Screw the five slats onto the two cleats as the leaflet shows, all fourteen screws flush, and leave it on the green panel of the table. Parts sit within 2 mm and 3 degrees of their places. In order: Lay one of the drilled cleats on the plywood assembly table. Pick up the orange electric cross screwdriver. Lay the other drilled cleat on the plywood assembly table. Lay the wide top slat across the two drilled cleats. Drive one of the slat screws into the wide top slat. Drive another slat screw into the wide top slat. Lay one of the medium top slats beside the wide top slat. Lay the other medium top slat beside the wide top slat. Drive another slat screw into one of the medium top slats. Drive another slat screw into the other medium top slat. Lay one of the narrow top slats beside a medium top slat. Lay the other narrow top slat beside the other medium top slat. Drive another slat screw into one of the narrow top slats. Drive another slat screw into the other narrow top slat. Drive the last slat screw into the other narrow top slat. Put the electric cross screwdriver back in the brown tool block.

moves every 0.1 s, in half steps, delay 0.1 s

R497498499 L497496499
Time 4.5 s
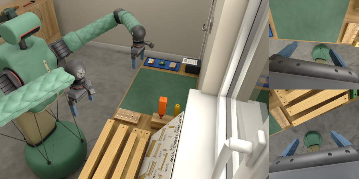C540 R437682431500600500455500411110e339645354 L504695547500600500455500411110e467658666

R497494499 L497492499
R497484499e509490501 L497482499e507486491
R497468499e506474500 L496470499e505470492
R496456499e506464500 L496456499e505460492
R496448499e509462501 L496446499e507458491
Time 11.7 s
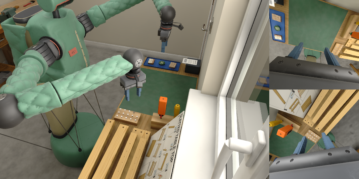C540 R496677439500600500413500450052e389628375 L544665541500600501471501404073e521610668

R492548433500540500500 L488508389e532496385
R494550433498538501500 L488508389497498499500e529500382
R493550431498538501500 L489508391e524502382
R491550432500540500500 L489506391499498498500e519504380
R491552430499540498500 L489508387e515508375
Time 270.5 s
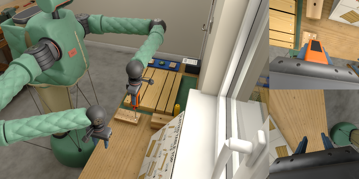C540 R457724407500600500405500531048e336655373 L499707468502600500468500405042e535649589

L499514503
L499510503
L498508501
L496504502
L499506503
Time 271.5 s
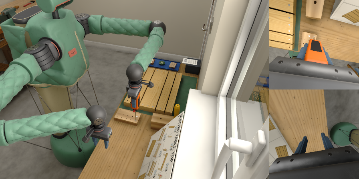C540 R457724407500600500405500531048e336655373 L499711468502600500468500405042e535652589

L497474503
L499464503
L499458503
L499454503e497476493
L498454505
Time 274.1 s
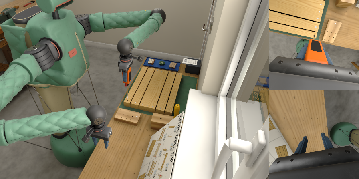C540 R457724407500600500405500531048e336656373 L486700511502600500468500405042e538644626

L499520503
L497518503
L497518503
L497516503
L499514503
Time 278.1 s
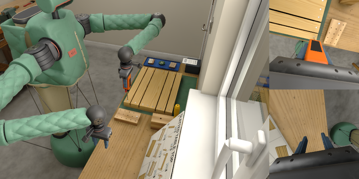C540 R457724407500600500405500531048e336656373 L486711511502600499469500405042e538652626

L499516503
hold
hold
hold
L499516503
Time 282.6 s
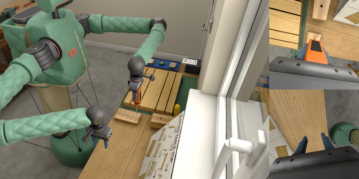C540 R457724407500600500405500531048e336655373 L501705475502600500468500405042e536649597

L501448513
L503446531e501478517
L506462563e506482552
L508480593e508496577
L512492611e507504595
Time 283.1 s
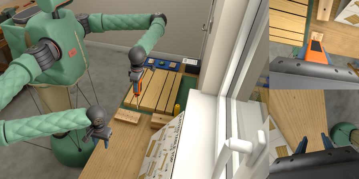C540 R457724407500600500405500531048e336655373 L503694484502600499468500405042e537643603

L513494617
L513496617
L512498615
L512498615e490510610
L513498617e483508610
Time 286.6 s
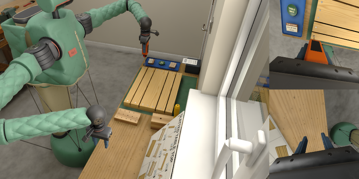C540 R457724407500600500405500531048e336656373 L518706609502600500468500405042e482655730

L498512501
L498506501
hold
hold
L499500503
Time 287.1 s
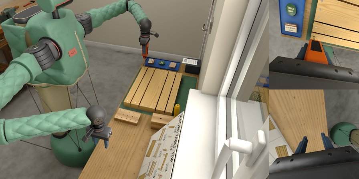C540 R457724407500600500405500531048e336656373 L518709608502600500468500405042e482656730

hold
hold
hold
L498502501
L498508501
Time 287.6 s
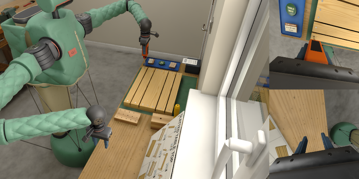C540 R457724407500600500405500531048e336656373 L518709609502600500468500405042e482656730

L498512501
L499514503
L499516503
hold
hold
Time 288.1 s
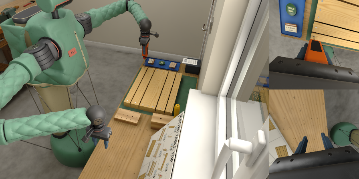C540 R457724407500600500405500531048e337656372 L518709608502600500468501405042e483656730

hold
L499516503
hold
hold
hold
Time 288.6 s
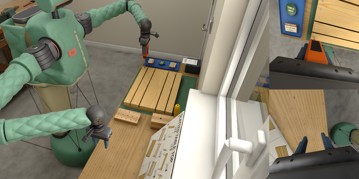C540 R457724407500600500405500531048e337656372 L518709609502600500469501405042e483656730

L498516501
hold
hold
L499514503
L499516503
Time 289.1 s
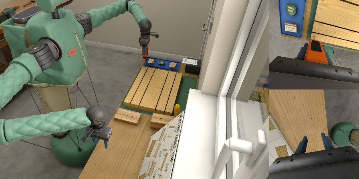C540 R457724407500600500405500531048e337656372 L518710608502600500469501405042e483656730

hold
hold
hold
L498516501
hold
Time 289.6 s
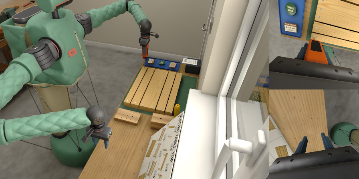C540 R457724407500600500405500531048e336656372 L518710609502600500469501405042e483657730

hold
L499516503
hold
L499516503
hold
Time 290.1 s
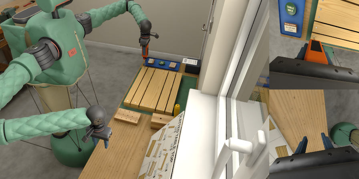C540 R457724407500600500405500531048e337656372 L518711609502600500469501405042e483657730

L498516501
hold
L498516501
L499516503
hold
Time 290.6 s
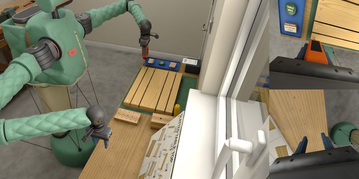C540 R457724407500600500405500531048e337656372 L518711608502600500469501405042e483657730

L499516503
hold
hold
hold
L498516501
hold
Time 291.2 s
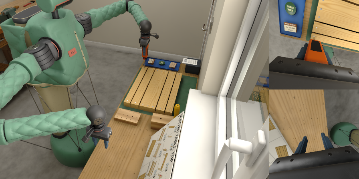C540 R457724407500600500405500531048e337656372 L518711609502600500470501405042e483657730

hold
L499518503
hold
hold
hold
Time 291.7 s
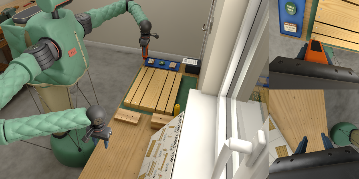C540 R457724407500600500405500531048e337656372 L518711609502600500470501405042e483657730

L498502501
L498486501
L498470501
L498454501
L496438495
L499432483
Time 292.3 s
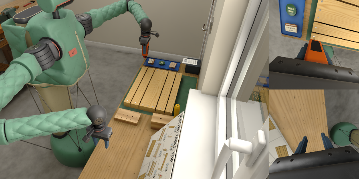C540 R458724407500600500405500531048e336656373 L519707608502600499468500405042e482656730

L506440454
L510454425e582482433
L514474404e596482411
L513490396e594488407
L510498395e590496398
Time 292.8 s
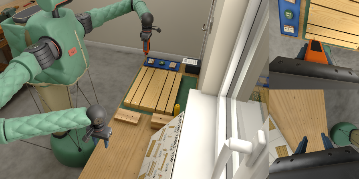C540 R457724407500600500405500531048e336655372 L521694594502600500468500405042e497651717

Re510494498 L511492397e582494398
L512496394e580496394
L514496393e574496391
L512500394e567496389
L512498394
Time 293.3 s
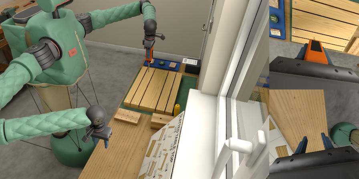C540 R457724407500600500405500531048e336655373 L524694566502600500468500405042e518649691

L513496396
L515494395
L513494396
L513496396e537500387
L513496396e531494388
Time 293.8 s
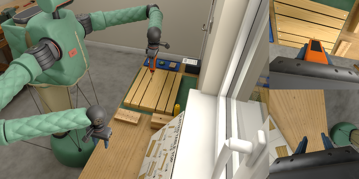C540 R457724407500600500405500531048e336656373 L528694537501600500468500405042e531649663

L515496395e527498387
L515496395e521500385
L515494395e517500390
L515496395e511500383
L513496396e507500387
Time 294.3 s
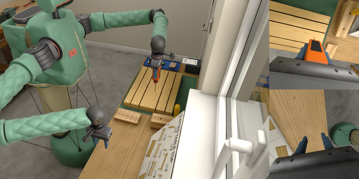C540 R457724407500600500405500531048e336655373 L532694509501600500468500405042e537647635

L513496396
L515494397
L515494397
L514496398
L513498411e487504401
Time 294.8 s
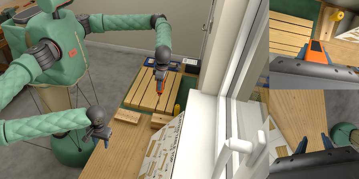C540 R457724407500600500405500531048e336656373 L535694481501600500468500405042e538647607

L511504425e485504412
L508514455e489512441
L505522478e493522466
L505514496e497518477
Le497510484
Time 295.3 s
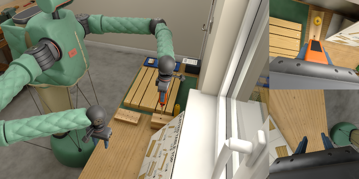C540 R457724407500600500405500531048e336655373 L538697463502600500468500405042e535648591

hold
hold
hold
hold
hold
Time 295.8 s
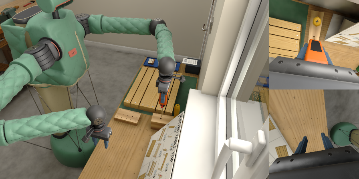C540 R457724407500600500405500531048e336655373 L538698463502600500468500405042e535648590

hold
hold
L498494505
hold
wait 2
L495504502
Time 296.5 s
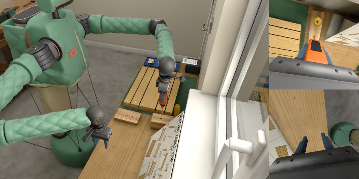C540 R457724407500600500405500531048e336655373 L538698464502600499468500405042e535648591

L492512501
L492520501
L496522502
L499528503
L499534503
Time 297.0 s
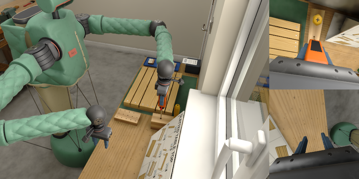C540 R457724407500600500405500531048e336655373 L537704463502600500468500405042e535651591

L497540503e498526490
L497544503e497526488
L499538503e497526488
L499532503e497524488
Re514496498 L499520503
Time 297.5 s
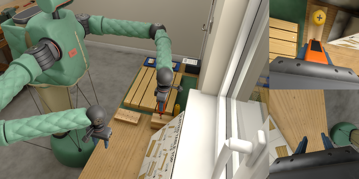C540 R457724407500600500405500531048e336656373 L537715463502600499468500405042e535657591

L499512503
hold
L497500503
hold
R499496503
hold
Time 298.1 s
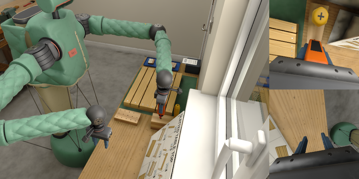C540 R457724407500600500405500531048e336655373 L537718463502600499468500405042e535658591

hold
hold
hold
L498494501
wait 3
L497496503500500500531
hold
hold
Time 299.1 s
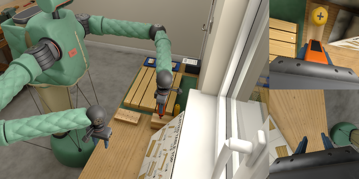C540 R457724407500600500405500531048e336655373 L537718463502600500468500405050e535658591

hold
hold
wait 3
L499488503
L499470503
L499448503
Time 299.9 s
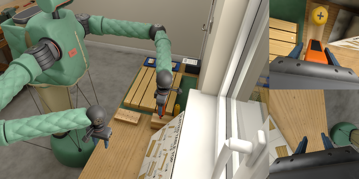C540 R457724407500600500405500531048e336655373 L537718463502600500468500405073e535658591

L499428503
L499418503
L499412503
L497418503e495462483
L499430503e494466487
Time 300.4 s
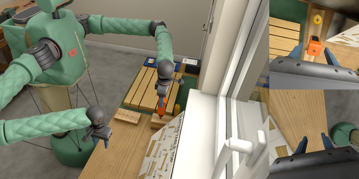C540 R457724407500600500405500531048e336655373 L537700463502600500468500405073e535650591

L499444503
L499460503
L499474503
L499486503
hold
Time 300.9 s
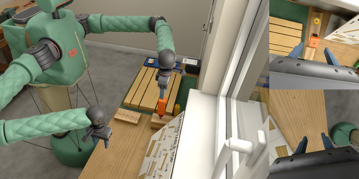C540 R457724407500600500405500531048e336655373 L537687463502600500468500405073e534643590

hold
hold
hold
hold
hold
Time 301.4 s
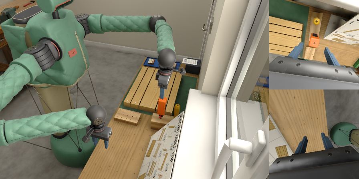C540 R457724407500600500405500531048e336655373 L537687463502600500468500405073e534642590

hold
hold
hold
hold
hold
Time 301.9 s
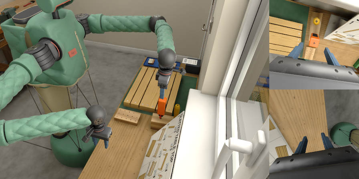C540 R457724407500600500405500531048e336655373 L537687463502600500468500405073e534642590

done
